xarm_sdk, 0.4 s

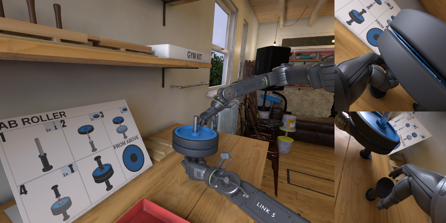R 445 -390 931, 0 0 -100, 87 49 0, 75, tips 12 -5 104, 20 80 106, 5 84 105, -8 34 55, -18 32 50. L 497 -202 881, 11 -99 -9, -99 -12 7, 25, tips 13 -20 104, 21 -56 105, 5 -58 105, -9 -36 47, -18 -35 43. Base. Camera 487 410 1208, 18 -96 -23, -98 -19 2
right.set_servo_cartesian([444.8, -389.7, 931.5, -180.0, 0.0, 119.1])
right.set_gripper_position(788)
right.move_thumb(12.4, -5.3, 104.4)
right.move_index(19.7, 80.5, 106.4)
right.move_middle(5.4, 83.5, 104.9)
right.move_ring(-8.3, 33.6, 55.4)
right.move_little(-17.8, 32.5, 50.1)
left.set_servo_cartesian([497.2, -201.8, 881.3, 142.5, -83.1, -45.9])
left.set_gripper_position(261)
left.move_thumb(13.2, -19.6, 104.1)
left.move_index(20.7, -56.0, 105.2)
left.move_middle(5.3, -57.9, 105.1)
left.move_ring(-8.9, -35.9, 47.1)
left.move_little(-18.5, -35.5, 42.7)
base.move(0.0, 0.0, 0.0)

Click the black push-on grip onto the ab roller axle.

right.set_servo_cartesian([444.5, -389.7, 927.0, -180.0, 0.1, 119.1])
right.set_gripper_position(400)
right.move_thumb(12.5, 14.8, 104.4)
right.move_index(19.7, 64.5, 105.1)
right.move_middle(5.4, 63.5, 104.9)
right.move_ring(-8.3, 33.6, 55.5)
right.move_little(-17.3, 32.5, 49.4)
left.set_servo_cartesian([497.0, -201.7, 879.1, 142.4, -83.0, -45.8])
left.set_gripper_position(105)
left.move_thumb(15.0, -51.6, 91.1)
left.move_index(17.7, -38.0, 98.4)
left.move_middle(5.1, -43.0, 99.2)
left.move_ring(-9.1, -36.2, 47.0)
left.move_little(-18.2, -35.5, 42.6)
base.move(0.0, 0.1, 0.0)
